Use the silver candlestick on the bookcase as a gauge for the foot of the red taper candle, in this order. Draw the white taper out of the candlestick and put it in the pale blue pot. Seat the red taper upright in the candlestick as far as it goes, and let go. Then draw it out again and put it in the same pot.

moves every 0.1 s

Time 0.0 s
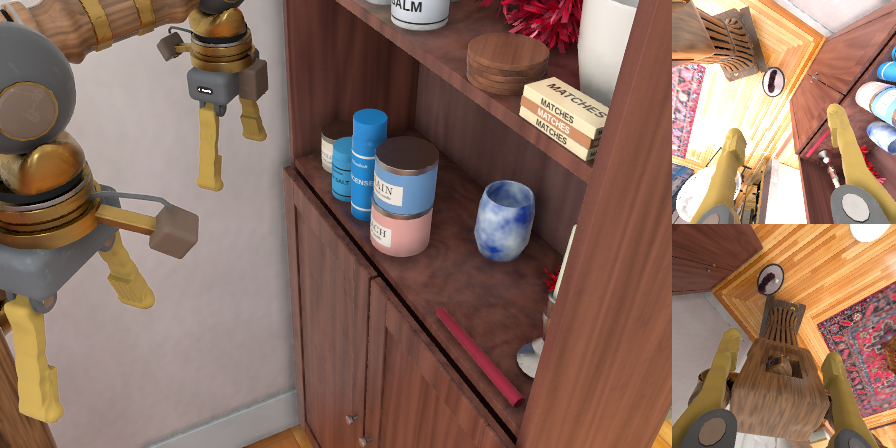C538 R450598335500600500466500406100e391577299 L464611421498600500534501594100e400569379

R497501500 L498500500500500500460
L503500500501501499460
L510503500503503497460
L521506499505507495460
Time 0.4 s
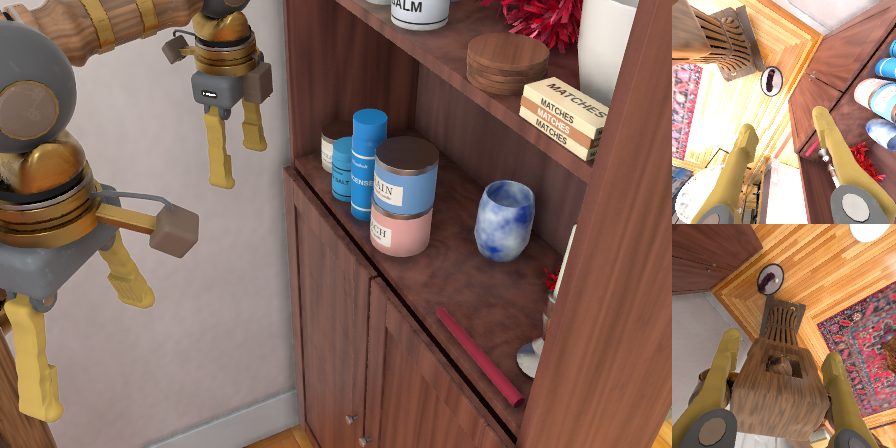C538 R450598335500600500466500406100e391578299 L466612421500600501535499594070e401569379

L531508497507511492477
L537510496509514490500
L540511496510516489500
L539510496510517488500e524510492
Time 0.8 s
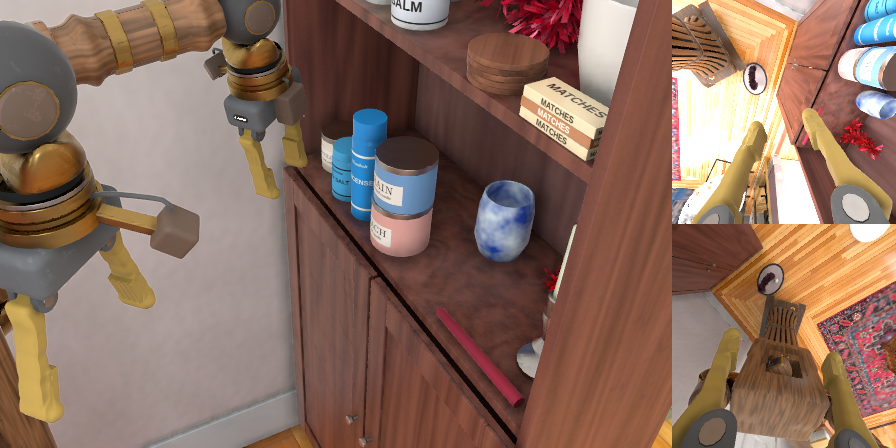C538 R450598335500600500466500406100e391578300 L481616419513598512551483584047e403570378

L537509496510517488500
L534509497510518489500
L531508496510518490500
L529507497510519491500
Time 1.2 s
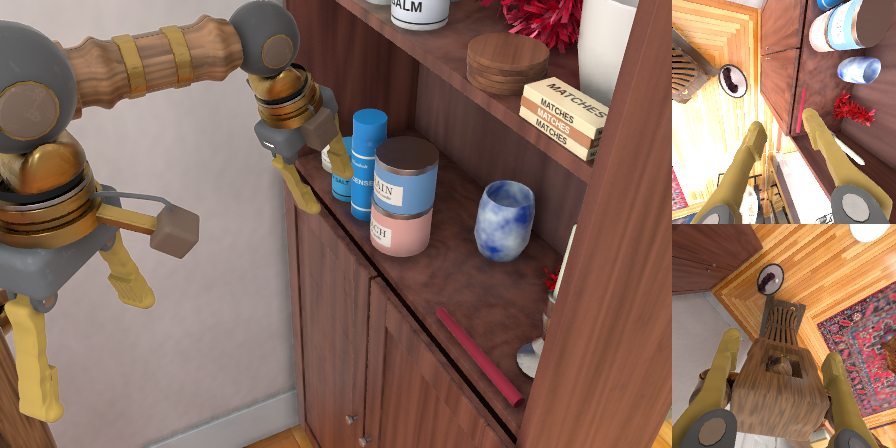C538 R450598335500600500466500406100e391578300 L494619418528594519565467568047e406571376

L527506497510519491500
L525506498510519492500
L524505498511519493500
L523505498511519493500
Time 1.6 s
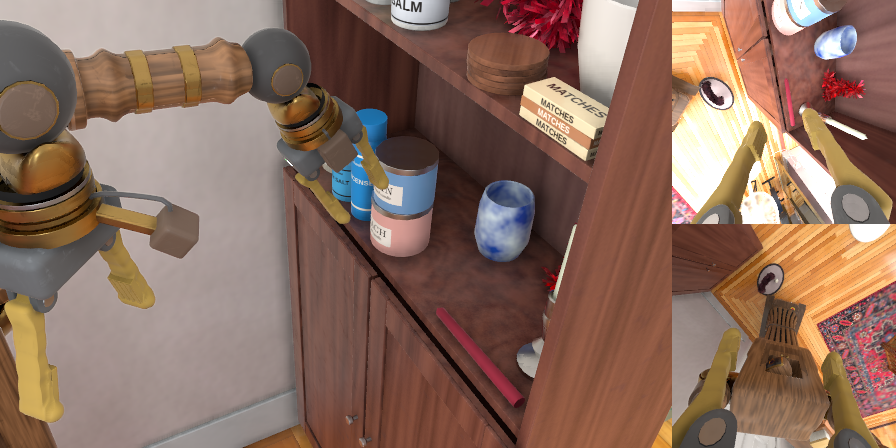C538 R450598335500600500466500406100e391578300 L504622417542588522575453546047e406571377

L522505497511519494500
L521505497512519495500e522506501
L520504498513519496500e523507501
L519504498513518496500e523507502
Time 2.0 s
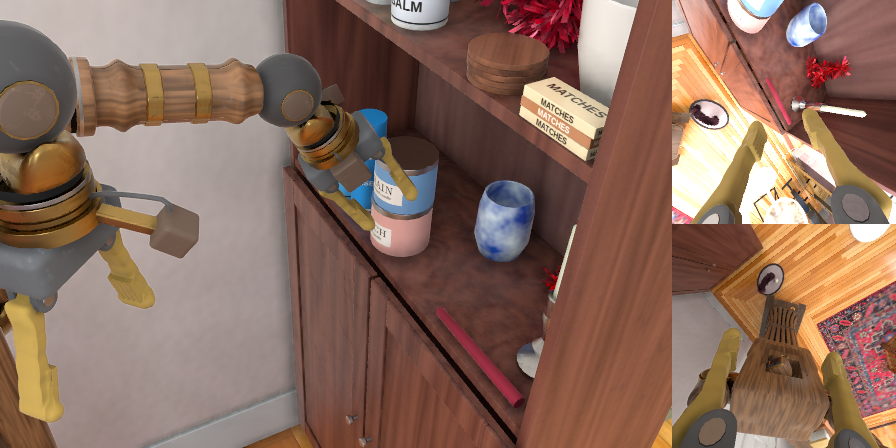C538 R450598335500600500466500406100e391577299 L512624416552582524580444519047e408571378

L519504498513518496500e523507503
L518504499514517497500
L517504499515517497500
L516504498516516497500
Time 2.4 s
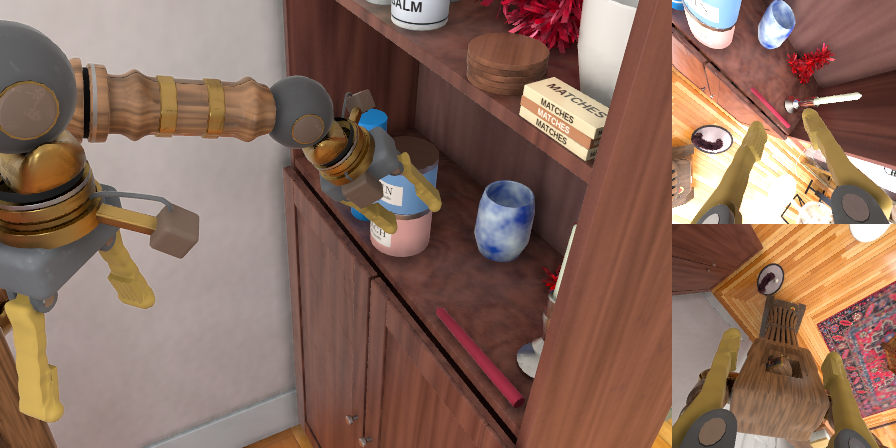C538 R450598335500600500466500406100e391577299 L519626415560576526579440491047e410571380

L516503498516516497500
L515502499517515497500
L515502499517515496500
L514503499517514496500
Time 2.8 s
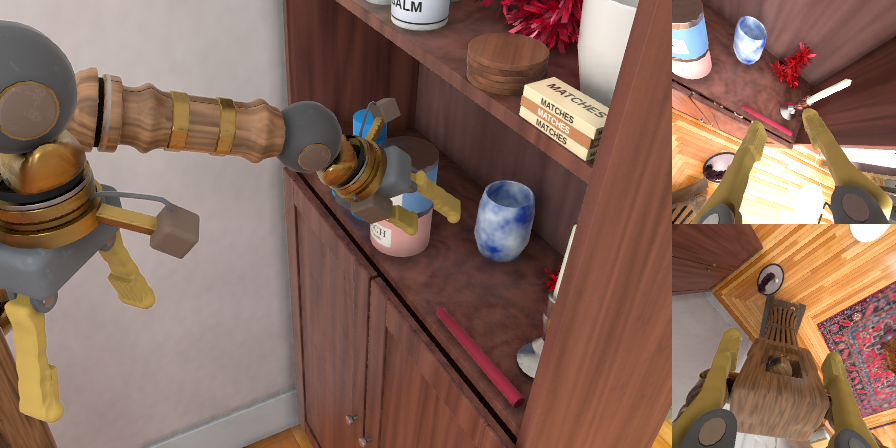C538 R450598335500600500466500406100e391577299 L526627415568567529573442463047e412571381

L514502499517513495500
L514502499518513495500
L513502499518512494500
L513502499518512494500
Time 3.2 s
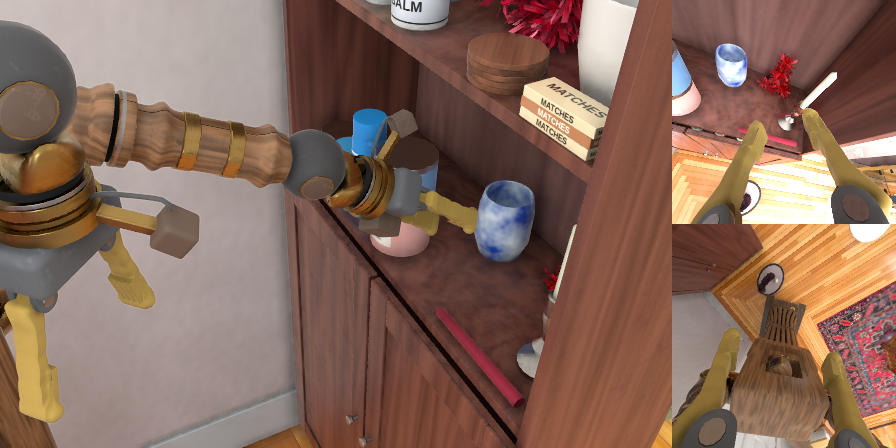C538 R450598335500600500466500406100e391577299 L531628414577556531562449440047e414573380

L513501499518512493500
L513501499519512493500
L513501499518511492500
L512501499518511492500
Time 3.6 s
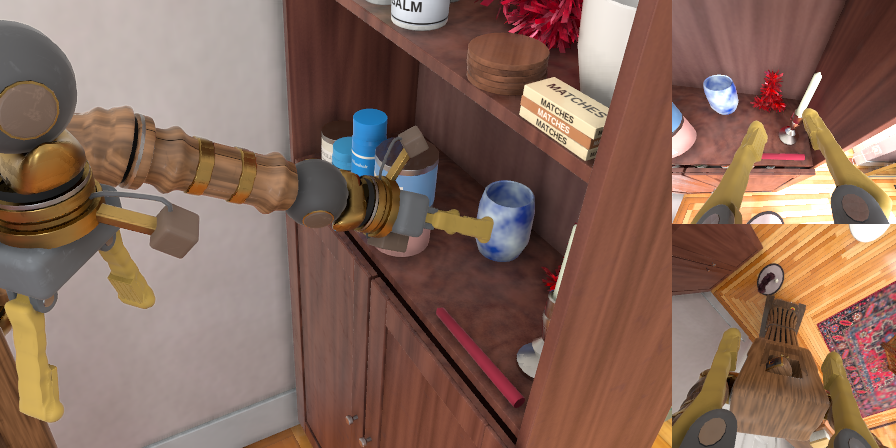C538 R450598335500600500466500406100e391577299 L536629413584544530549459423047e418575378

L512501498518511491500
L513501498517512490500
L513501498517512490500e531522493
L514500499516512489500e533523496
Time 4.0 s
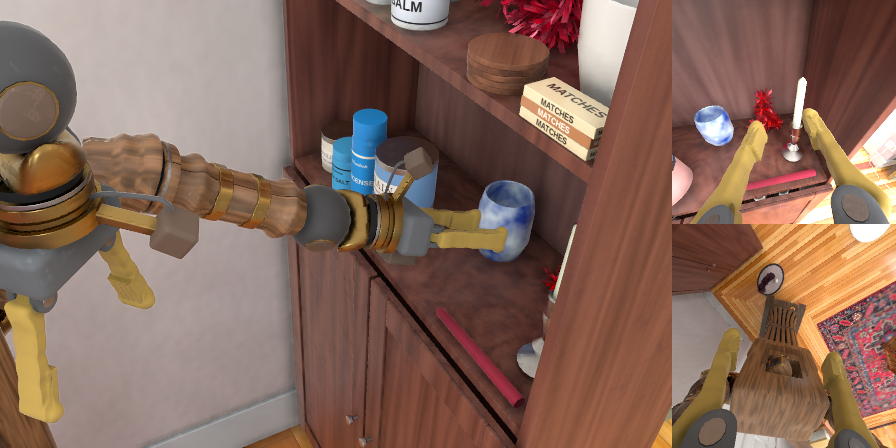C538 R450598335500600500466500406100e391577299 L542630412594526524530475408047e423579375

L514500499516512489500e534525496
L515500499516512489500e536528498
L516500498516512488500e537529501
L517501499514511489500e537529504
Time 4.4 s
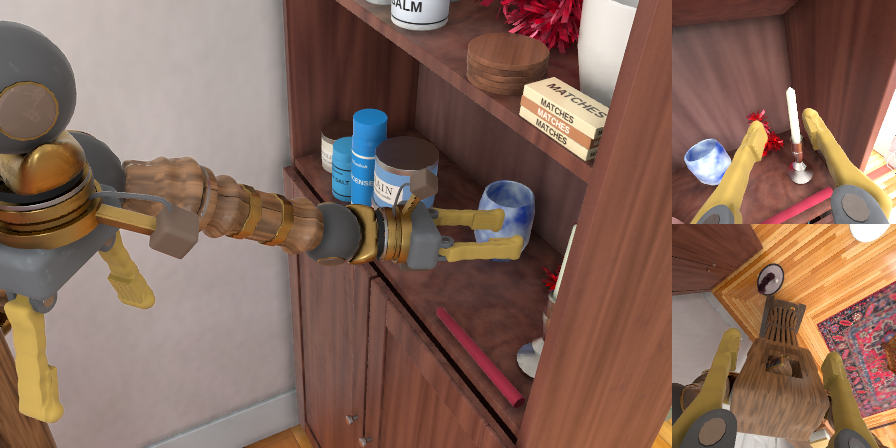C538 R450598335500600500466500406100e391578299 L548630411598511514515489402047e431584375

L518500499511510490500e536529506
L514500499508508493500
L509499500
L504499500502502498500
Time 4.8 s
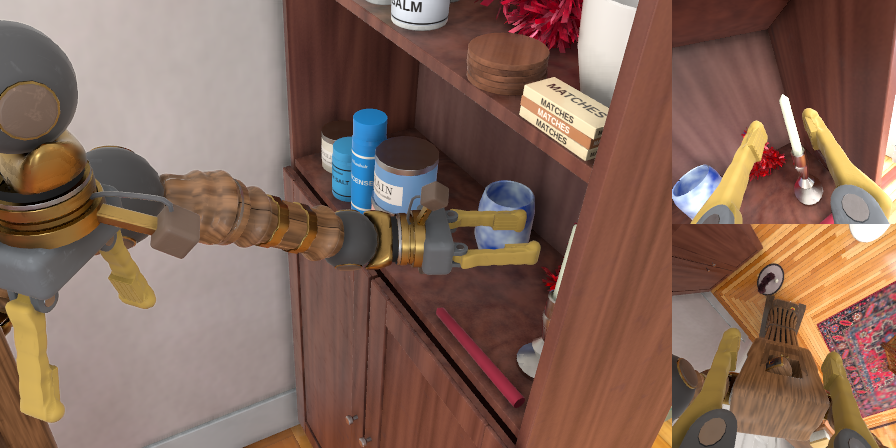C538 R451598335500600500466500406100e391577299 L554631411600501504504500400047e439590377

L501498501
hold
L499499501
hold
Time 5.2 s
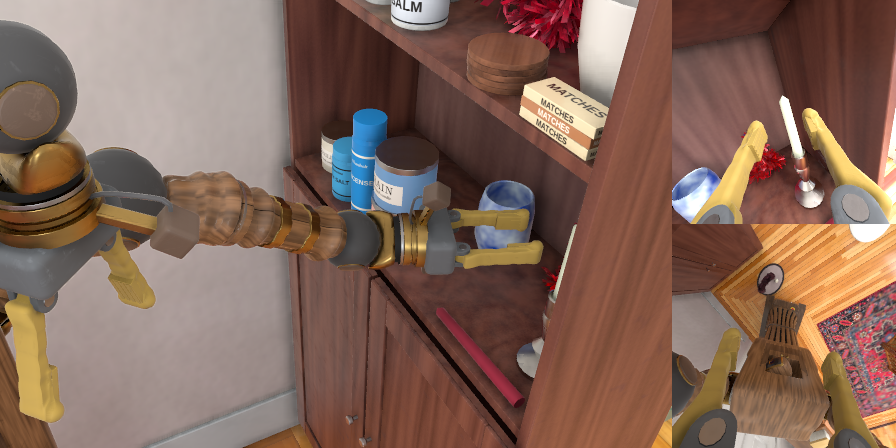C538 R450598335500600500466500406100e391577299 L555631411600500504504500400047e439590378

hold
hold
hold
L497498501
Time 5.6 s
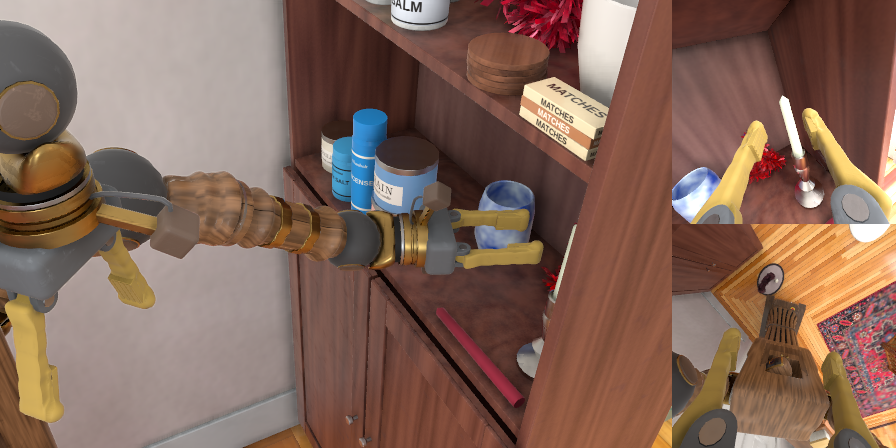C538 R450598335500600500466500406100e391578299 L555631411600500504504500400047e439590378

hold
L497498501
L497498501
hold
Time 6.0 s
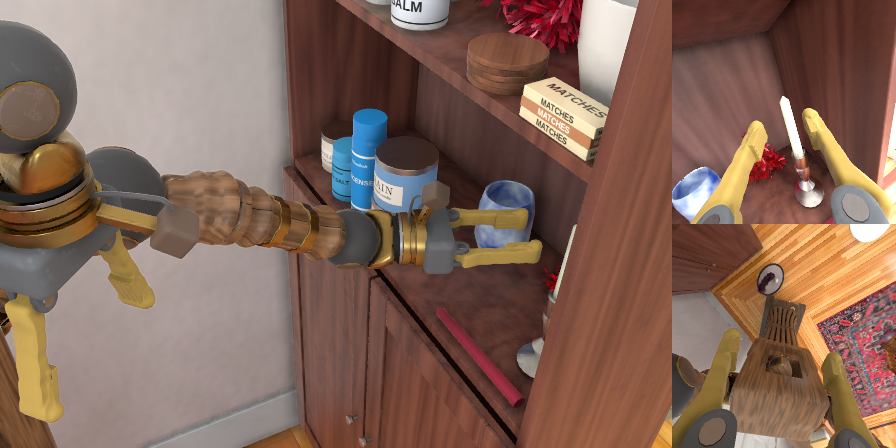C538 R450598335500600500466500406100e391578299 L554630411600500504504500400047e439590378

hold
hold
L499499501
hold
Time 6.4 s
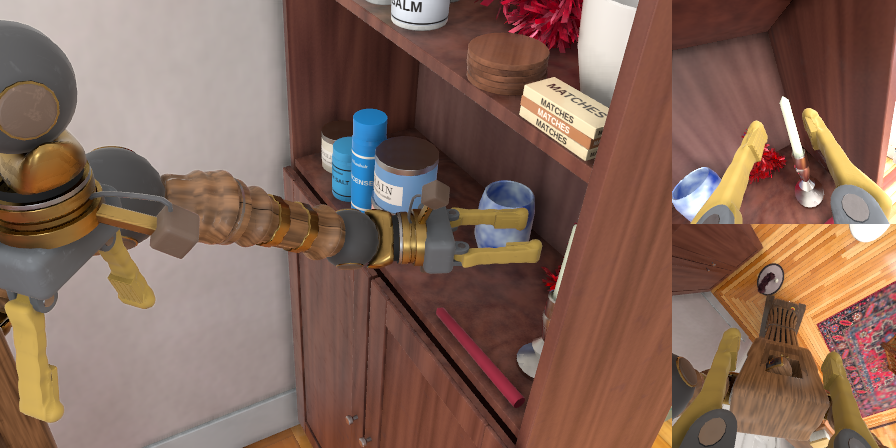C538 R450598335500600500466500406100e391577299 L554630411600500504504500400047e439590378

hold
hold
L504499501
L512500501
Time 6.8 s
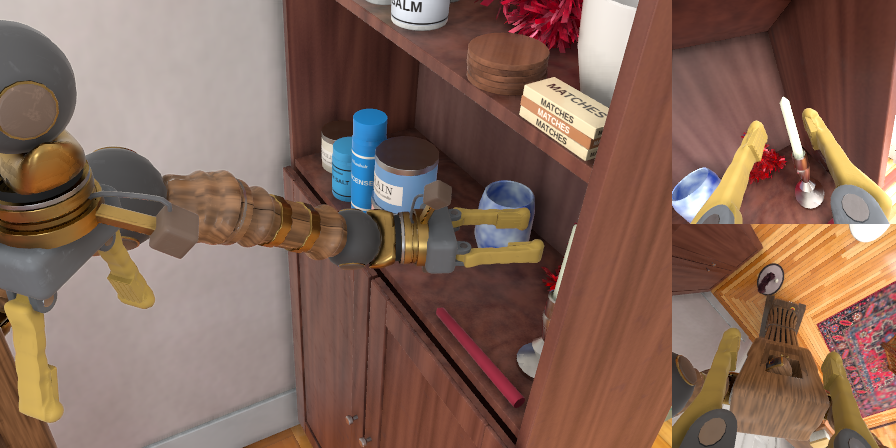C538 R450598335500600500466500406100e391577299 L556630411600500504504500400047e439590378

L523500500
L530500500
L530500500
L525499501
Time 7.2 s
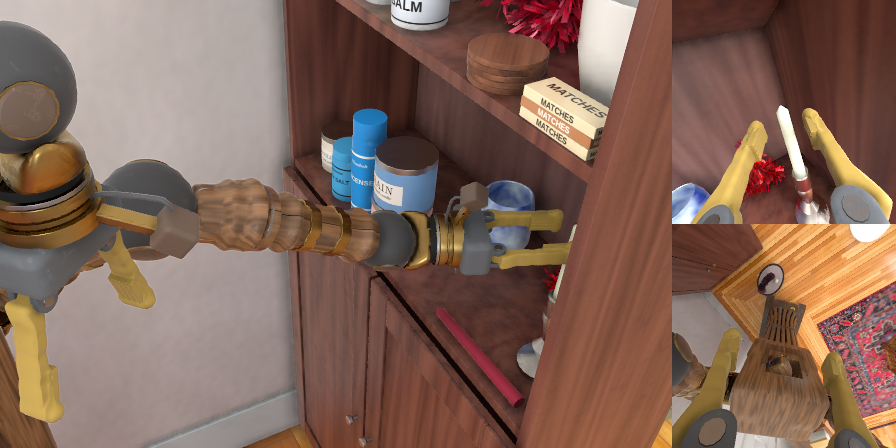C538 R451598335500600500466500406100e391577299 L566631411600500504504500400047e445595381

L518499501
L513499501
L507499501
hold
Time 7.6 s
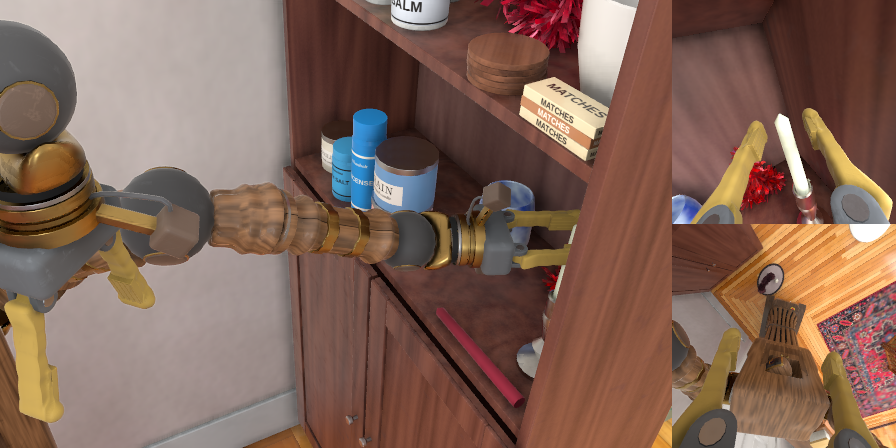C538 R450598335500600500466500406100e391577299 L572631411600500504504500400047e449599383

hold
hold
L498498500500500500460
L498499500500500500460
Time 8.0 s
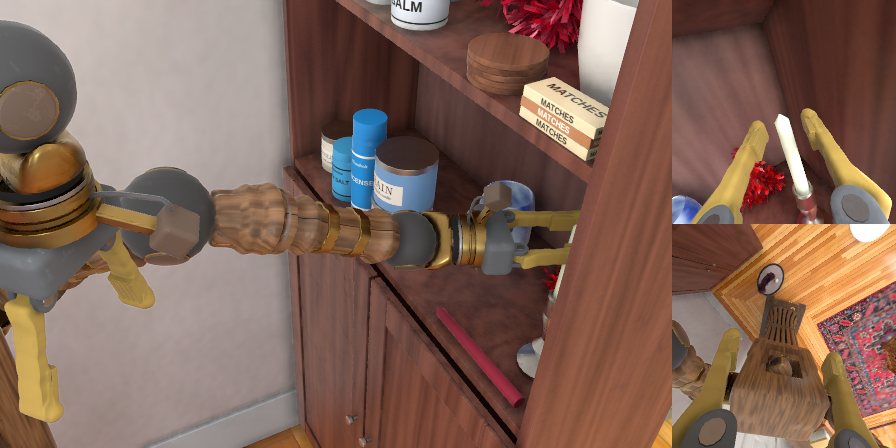C538 R450598335500600500466500406100e391577299 L572631411600500504504500400043e449599383

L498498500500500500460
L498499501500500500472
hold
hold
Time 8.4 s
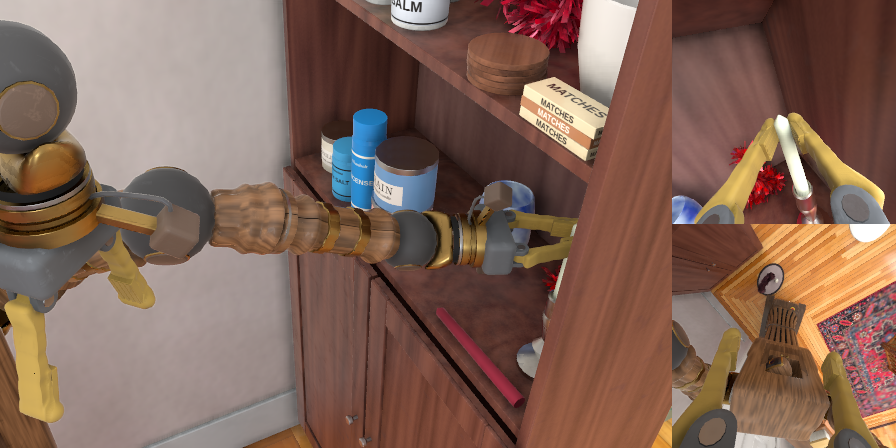C538 R450598335500600500466500406100e391577299 L572631411600500504504500400011e449599383

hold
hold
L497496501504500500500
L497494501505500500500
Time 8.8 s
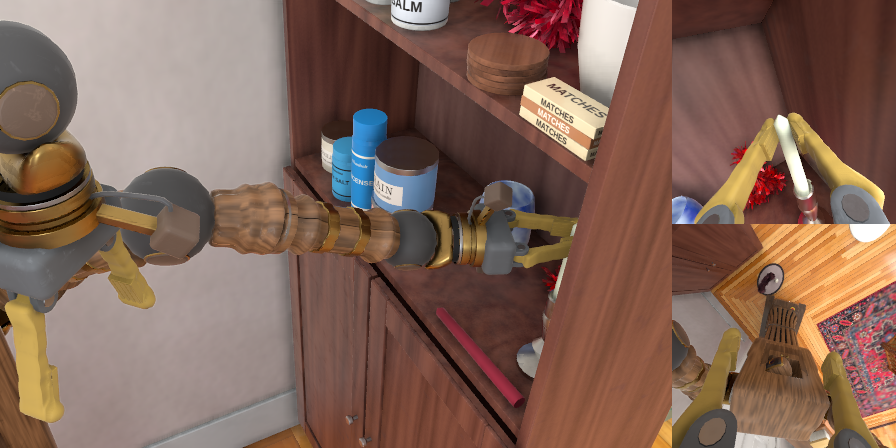C538 R451598335500600500466500406100e391578299 L572631411600500504504502400011e449599383

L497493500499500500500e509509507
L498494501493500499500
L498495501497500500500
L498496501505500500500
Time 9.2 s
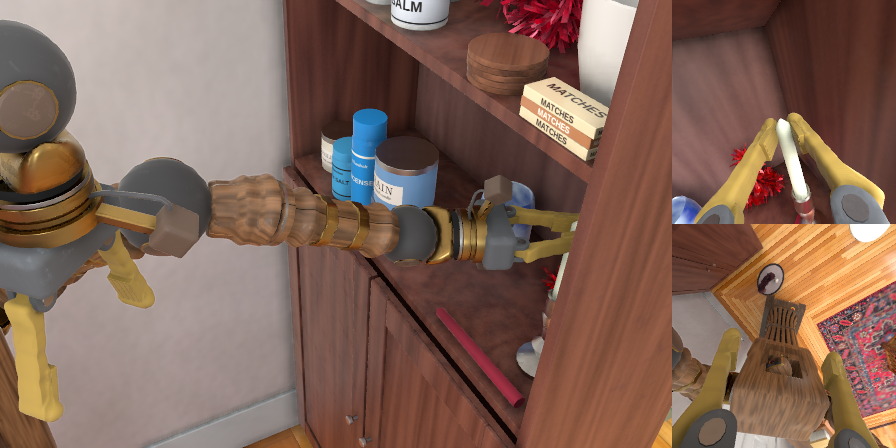C538 R450598335500600500466500406100e391578300 L572629411600500504504499400011e448597384

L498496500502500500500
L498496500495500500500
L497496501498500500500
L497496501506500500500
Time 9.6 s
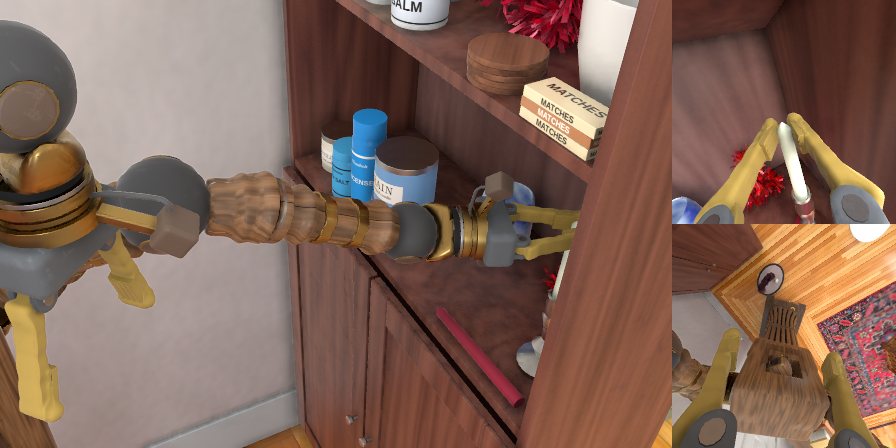C538 R450598335500600500466500406100e391578300 L572628411600500504504499400011e448597384

L498496500506500500500
L498496500500500500500
L498497501496500499500
hold
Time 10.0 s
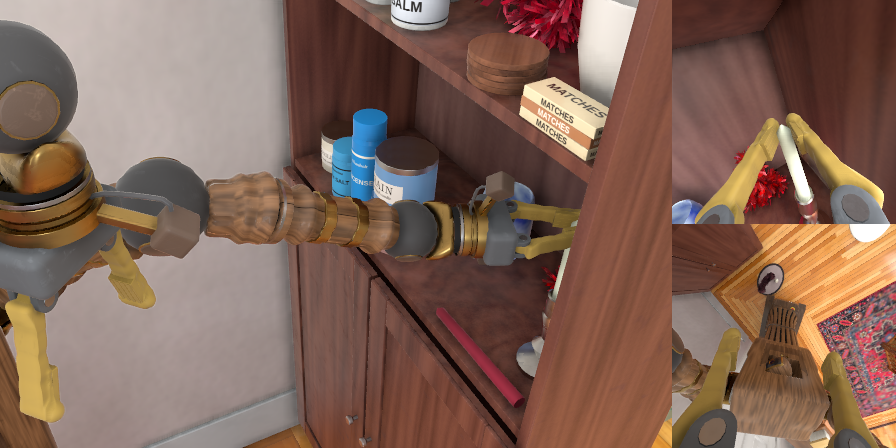C538 R450598335500600500466500406100e391578300 L572627411600500504504500400008e448597384

hold
hold
L498497500497500500500
L498495500495500500500
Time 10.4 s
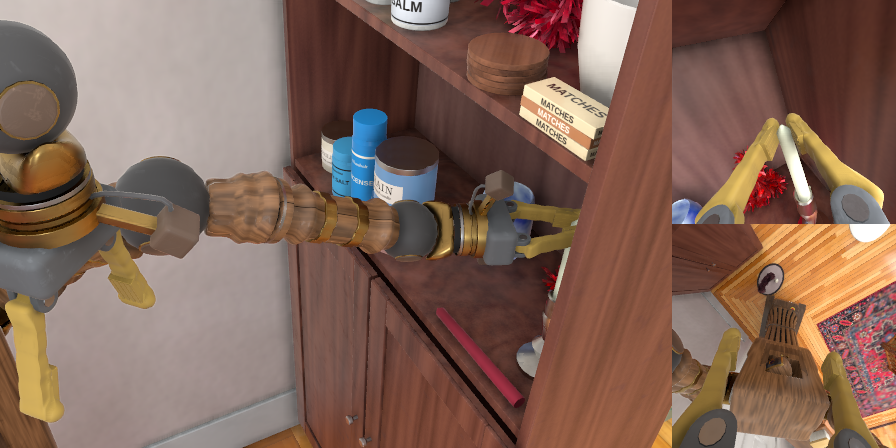C538 R451598335500600500466500406100e391578300 L572627411600500504504499400008e448597384

L498494500501500500500
L497494500507500500500
L497495500503500500500
L498495502495500500500
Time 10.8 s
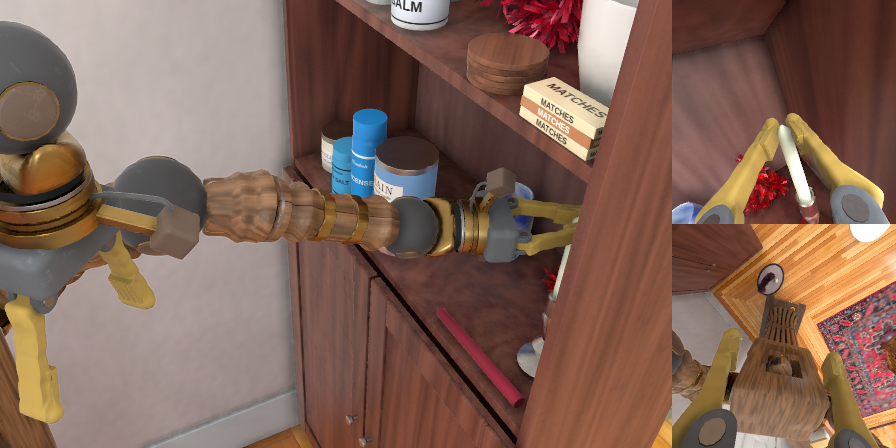C538 R451598335500600500466500406100e391578300 L572626411600500504504502400008e447596384

L498495502498500500500
L497495501505500500500
L497495500502500500500
L498495500495500499500
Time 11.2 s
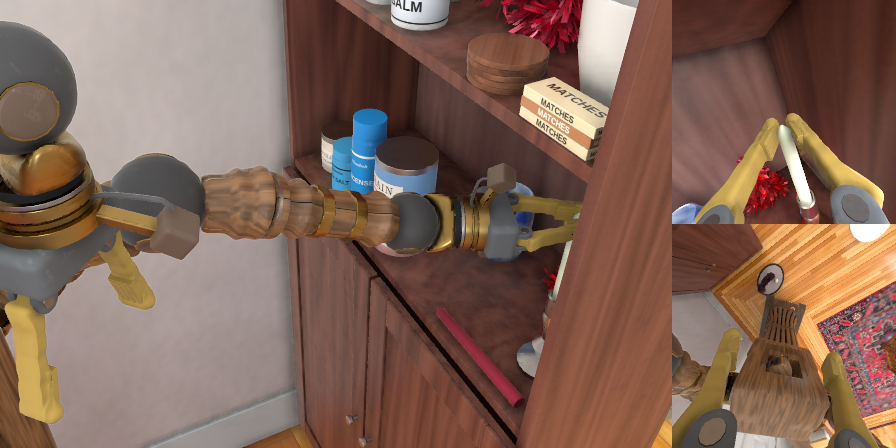C538 R451598335500600500466500406100e391578300 L572624411600500504504501400008e447596384

L498495501498500500500
L498495500505500500500e511513503
L497495500502500500500e510511505
L497495501495500499500
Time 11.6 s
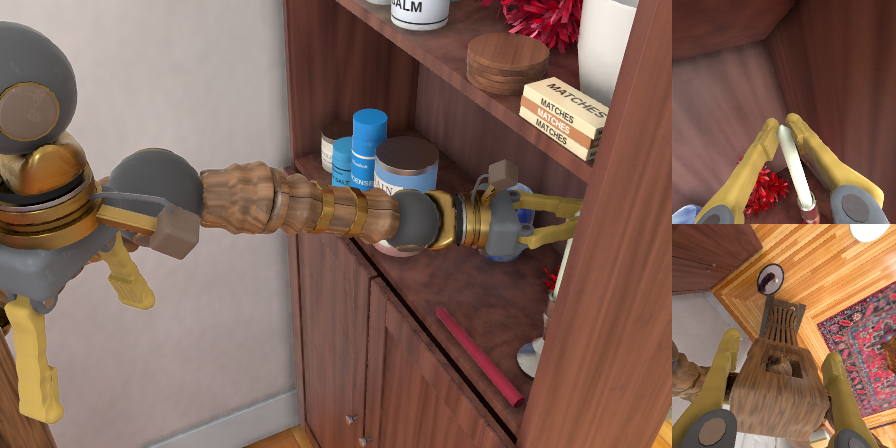C538 R451598335500600500466500406100e391578300 L572623411600500504504501400008e446595385

L497495502498500500500
L498495501505500500500
L498495499502500500500
L498496500495500500500
